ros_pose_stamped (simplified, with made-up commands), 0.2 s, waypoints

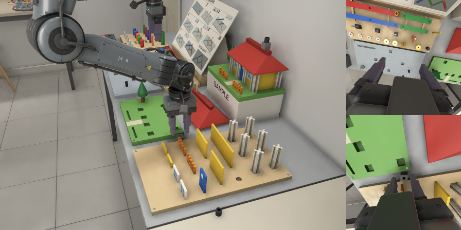R 252 -198 33, 0 0 -100, 100 -1 0, 37. L 300 280 196, 0 0 -100, 0 -100 0, 94. Base. Camera 2 -941 611, 24 80 -55, 95 -30 -1
right_pose: {position: {x: 0.2519, y: -0.1981, z: 0.0331}, orientation: {x: -0.709, y: -0.705, z: 0.001, w: 0.001}}
right_gripper: {position: 0.0374}
left_pose: {position: {x: 0.2997, y: 0.2798, z: 0.1964}, orientation: {x: -1.000, y: 0.000, z: 0.000, w: 0.000}}
left_gripper: {position: 0.0940}
base: {forward: 0.0000, left: 0.0000, turn_left: 0.000}

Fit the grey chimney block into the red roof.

right_pose: {position: {x: 0.2529, y: -0.1987, z: 0.0283}, orientation: {x: -0.709, y: -0.706, z: 0.001, w: 0.001}}
left_pose: {position: {x: 0.2997, y: 0.2802, z: 0.1963}, orientation: {x: -1.000, y: 0.000, z: 0.000, w: 0.000}}
